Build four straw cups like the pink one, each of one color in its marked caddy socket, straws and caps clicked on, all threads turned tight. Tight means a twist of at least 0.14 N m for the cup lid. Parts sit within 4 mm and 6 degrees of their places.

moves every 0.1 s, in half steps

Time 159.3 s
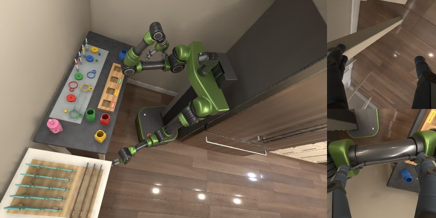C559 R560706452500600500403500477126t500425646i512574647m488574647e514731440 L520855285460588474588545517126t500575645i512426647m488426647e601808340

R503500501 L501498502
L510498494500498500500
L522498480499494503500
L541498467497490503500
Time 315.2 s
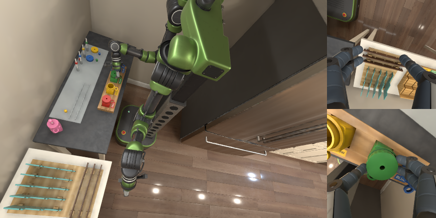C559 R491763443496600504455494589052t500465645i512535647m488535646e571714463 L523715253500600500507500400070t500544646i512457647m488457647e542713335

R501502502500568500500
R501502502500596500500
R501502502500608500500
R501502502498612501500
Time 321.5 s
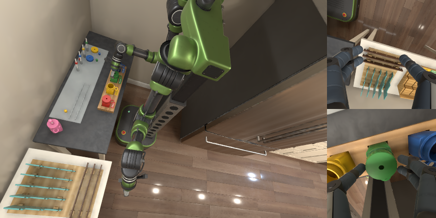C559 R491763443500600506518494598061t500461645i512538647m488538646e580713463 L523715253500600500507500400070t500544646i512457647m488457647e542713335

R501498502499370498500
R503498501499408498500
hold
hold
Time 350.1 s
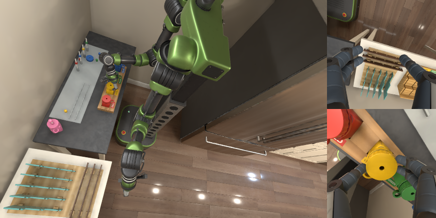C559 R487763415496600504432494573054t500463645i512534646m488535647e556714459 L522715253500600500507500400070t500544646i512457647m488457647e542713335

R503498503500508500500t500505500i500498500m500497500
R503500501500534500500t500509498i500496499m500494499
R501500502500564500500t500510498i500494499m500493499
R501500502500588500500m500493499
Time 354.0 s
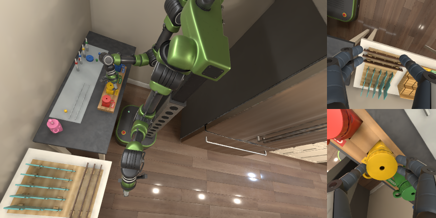C559 R487763415496600504432495573054t500464645i512535647m488535647e556714459 L522715253500600500507500400070t500544646i512457647m488457647e542713335

Rt500502500i500499500m500498500
R503500503500508500500t500506499i500497499m500496499
R503498501500532500500t500510499i500495499m500493499
R501500502500562500500
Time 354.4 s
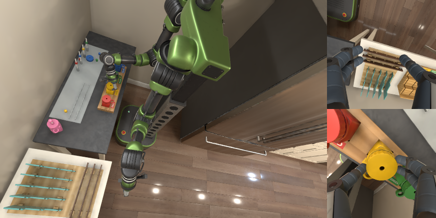C559 R487763415497600504441495581052t500465645i512534646m488535647e557714460 L522715253500600500507500400070t500544646i512457647m488457647e542713335

R501500502500588500500t500509499i500494499m500493499
R501500502501602502500i500493499m500492499
R503500501499608503500
R501500502499608503500
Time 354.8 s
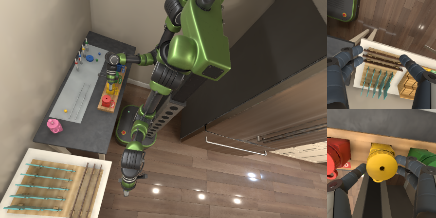C559 R487763415500600506499494600052t500465645i512534646m488535647e565714463 L523715253500600500507500400070t500544646i512457647m488457647e542713335

R501500504498608501500
R501500502498608501500
R503500501500610500500
R503500501499604503500
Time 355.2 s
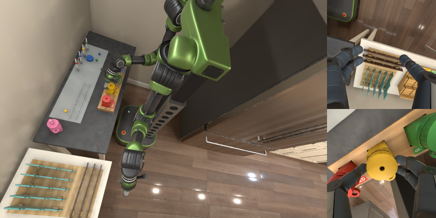C559 R487763415504600504562494579052t500465645i512534646m488535647e571714466 L523715253500600500507500400070t500544646i512457647m488457647e542713335

R502500499499572503500
hold
hold
R503500501500502500500
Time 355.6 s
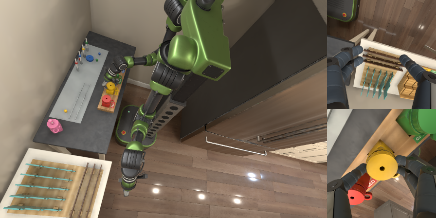C559 R487763415504600503578495562052t500465645i512534646m488535646e573714468 L523715253500600500507500400070t500544646i512457647m488457647e541713335

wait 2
Rt500507499i500495499m500494499
R503500501500498500500t500502500i500498500m500498500
Rt500499500i500501500m500501500
R501500502500490500500t500498500i500502500m500502500
R503500501500458500500t500497500i500503500m500503500
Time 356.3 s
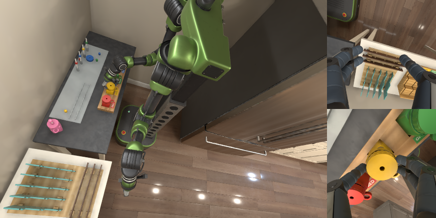C559 R487763415504600504577495564055t500463645i512535646m488536647e573714468 L523715253500600500507500400070t500544646i512457647m488457647e542713335

R503500501500420500500t500497500i500503500m500503500
R503500501500390500500m500502500
R501498502498374501500
R501498502498366501500i500501500
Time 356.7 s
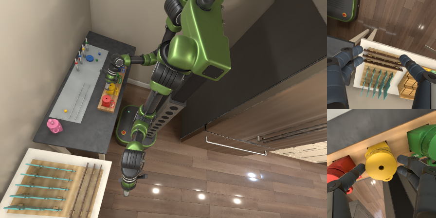C559 R487763415502600506529494595060t500461645i512538646m488538647e569714465 L523715253500600500507500400070t500544646i512457647m488457647e542713335

R500498500498364501500
R502498499500362500500
R503498501500370500500
R503498501499410498500
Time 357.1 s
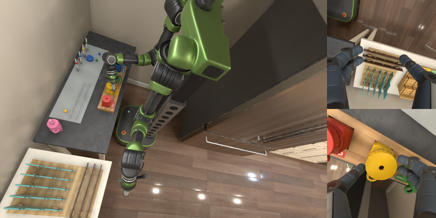C559 R487763415496600505449494586060t500461645i512538646m488538647e560714461 L522715253500600500507500400070t500544646i512457647m488457647e542713335

R503498501499456498500
hold
hold
hold
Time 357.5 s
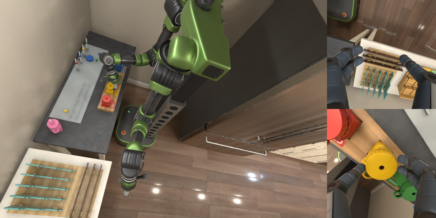C559 R487763415496600504433495574060t500461645i512538646m488538647e557714459 L522715253500600500507500400070t500544646i512457647m488457647e542713335

hold
hold
Rt500505500i500495500m500495500
R501500502500502500500
Rt500505500i500495500m500495500
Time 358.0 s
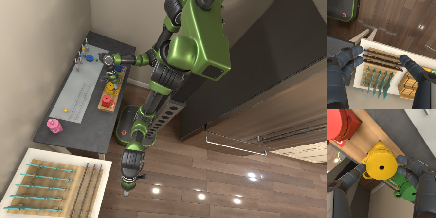C559 R487763415496600504433495574055t500463645i512535646m488536647e557714459 L522715253500600500507500400070t500544646i512457647m488457647e542713335

R503498503500502500500t500499500i500499500m500495500
R503498503500502500500t500503500i500498500m500498500
R503500503500508500500t500507499i500496499m500496499
R501500502500534500500t500511498i500494499m500495499
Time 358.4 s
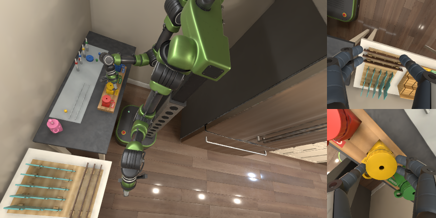C559 R487763415497600504435495576054t500464645i512534646m488534647e557714459 L522715253500600500507500400070t500544646i512457647m488457647e542713335

R501500502500562500500m500494499
R501500502500586500500i500493499m500493499
R503500501498600501500
R503500501499606503500
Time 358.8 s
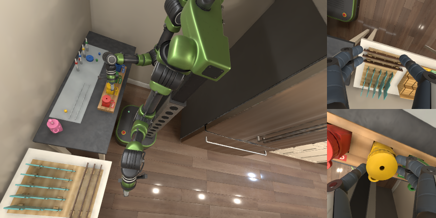C559 R487763415499600505475495597052t500465645i512534646m488534647e563714462 L522715253500600500507500400070t500544646i512457647m488457647e542713335

R501500502499608503500
R501500502501608502500
R501500502498608501500
R501500502498608501500
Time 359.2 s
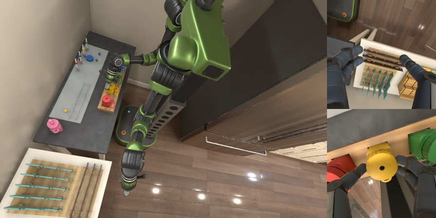C559 R487763415502600506533494594052t500465645i512534646m488534647e570714465 L523715253500600500507500400070t500544646i512457647m488457647e542713335

R501500502498600501500
R500500500499570503500
hold
hold
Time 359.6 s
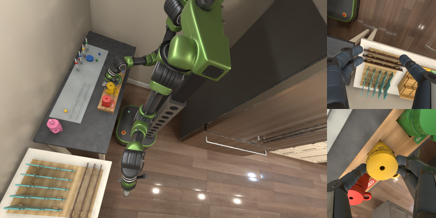C559 R487763415504600503577495563052t500465645i512534646m488534647e573714468 L523715253500600500507500400070t500544646i512457647m488457647e541713335

R503500501500502500500
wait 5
R503500503
hold
hold
Rt500504500i500496500m500496500
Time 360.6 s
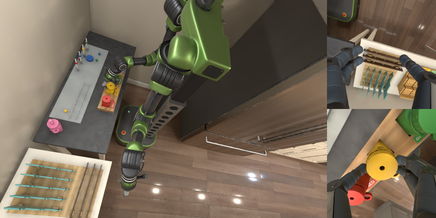C559 R487763415504600503578495562052t500465645i512534646m488534647e573714468 L523715253500600500507500400070t500544646i512457647m488457647e542713335

R503500501500498500500t500501500i500500501m500500501
Rt500499500i500502500m500502500
R503500501500490500500t500497500i500503500m500503500
R503500503500460500500t500497500m500503500
